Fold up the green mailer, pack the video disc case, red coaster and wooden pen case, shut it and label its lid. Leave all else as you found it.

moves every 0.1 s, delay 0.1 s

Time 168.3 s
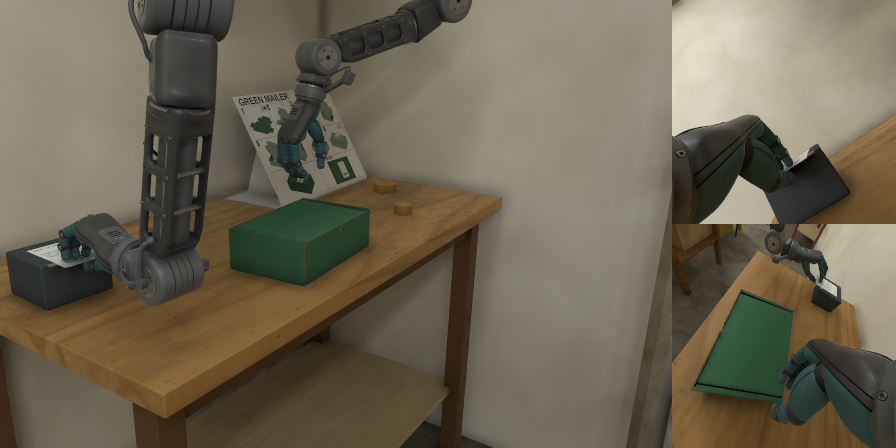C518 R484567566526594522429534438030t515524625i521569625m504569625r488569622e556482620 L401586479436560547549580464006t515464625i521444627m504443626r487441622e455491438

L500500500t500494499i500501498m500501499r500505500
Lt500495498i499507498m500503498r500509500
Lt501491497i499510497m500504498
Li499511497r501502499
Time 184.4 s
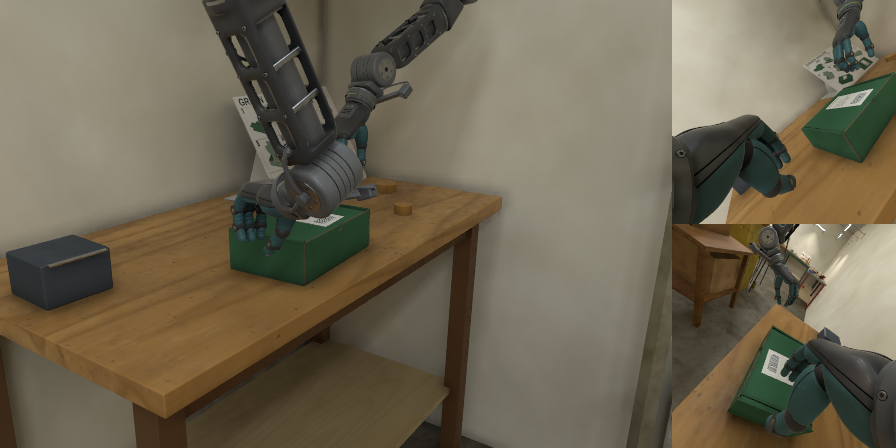C518 R504567560500600499438499421060t515510624i521584625m504584625r487584622e567471639 L472575471475591535554542427018t515470625i521436625m504437625r487437622e462462418

R518488541501507500500
R510492524501504500500
R504497509
hold
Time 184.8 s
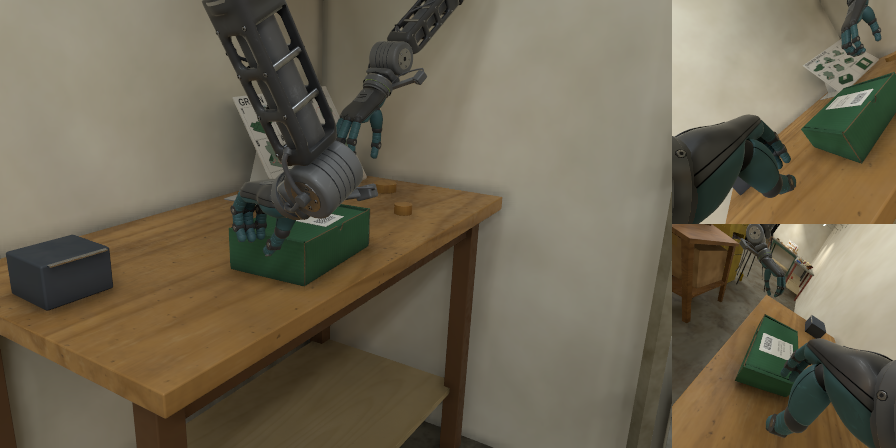C518 R511562577500600499431500428060t515510624i521584625m504584625r487584622e572455647 L472575471475591535554543427018t515470625i521436625m504437625r487437622e462462418

hold
hold
hold
hold
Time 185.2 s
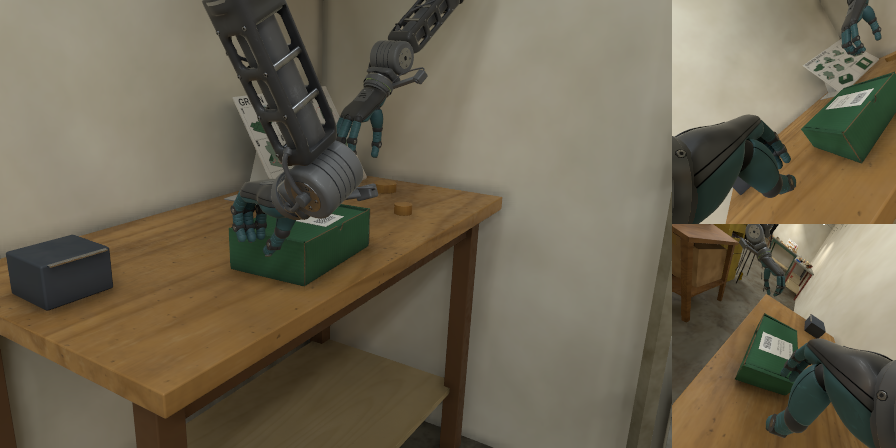C518 R511562577500600500431500428060t515510624i521584625m504584625r487584622e572455647 L472575471475591534554542427018t515470625i521436625m504437625r487437622e462462418

hold
hold
hold
hold
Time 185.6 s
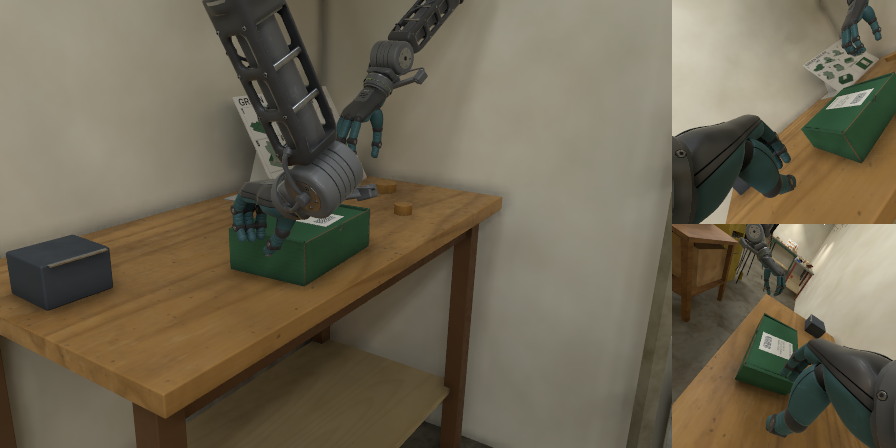C518 R511562577500600500431500428060t515510624i521584625m504584625r487584622e572455647 L472575471475591534554542427018t515470625i521436625m504437625r487437622e462462418

hold
hold
hold
hold
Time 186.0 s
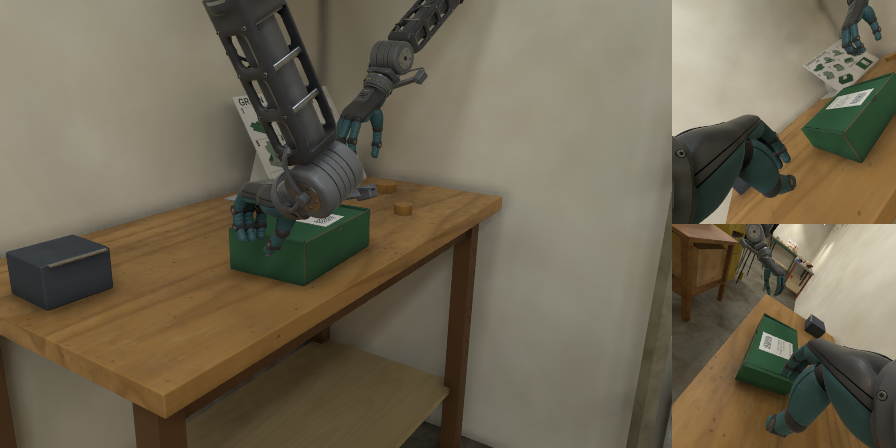C518 R511562577500600500431500428060t515510624i521584625m504584625r487584622e572455647 L472575471475591534554542427018t515470625i521436625m504437625r487437622e462462418

done
